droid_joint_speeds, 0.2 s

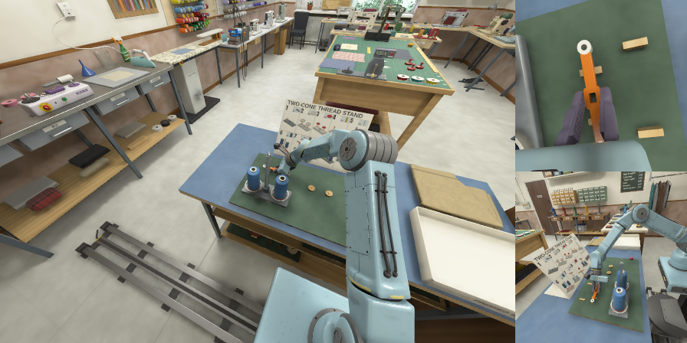R joints -15 56 16 83 30 39 70, 609 360 39, 0 60 -80, 100 0 0, 21. Torso joints 489. Base. Head 23 48. Camera 13 216 676, 62 26 -74, 39 -92 0

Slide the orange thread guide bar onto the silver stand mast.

[-0.06, -0.31, -0.09, 0.06, -0.09, 0.22, 0.13, 1.00, 0.000, 0.000, 0.000, 0.00, 0.00, 0.00]
